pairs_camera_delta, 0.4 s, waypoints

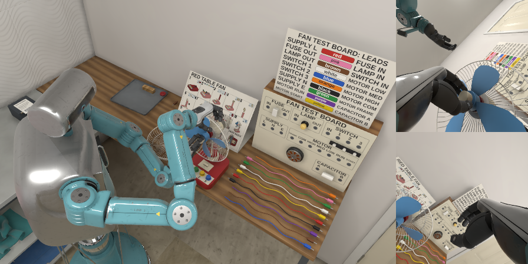R 56 -31 1174, 47 46 75, 56 -82 16, 34, tips 15 23 125, 21 71 125, 4 71 126. L 9 40 1389, 63 -55 56, -14 62 77, 23, tips 16 -27 124, 22 -65 125, 4 -65 126. Base. Camera 1281, 2 -70 -71

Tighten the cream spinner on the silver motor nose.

R: position x=+0 y=+0 z=+0 grip=+1 thumb thumb_x=+0 thumb_y=+0 thumb_z=+0 | L: position x=+1 y=+2 z=+1 rotation rx=+27.8 ry=-24.2 rz=+24.3 grip=-15 thumb thumb_x=+1 thumb_y=-9 thumb_z=-2 index index_x=+0 index_y=+5 index_z=-2 middle middle_x=+0 middle_y=+5 middle_z=-2 | base forward=+0 left=+0 turn_left=+0.0
